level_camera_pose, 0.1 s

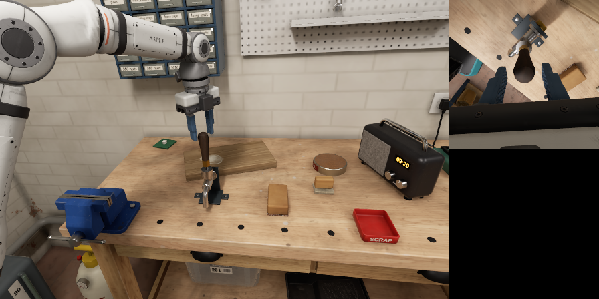R -83 309 671, 0 100 0, 75 0 66, 46. Camera 550, -3 48 88, 100 6 0
R479577418500600500575500566046

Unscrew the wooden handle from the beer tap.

R479580418500600500597500525046
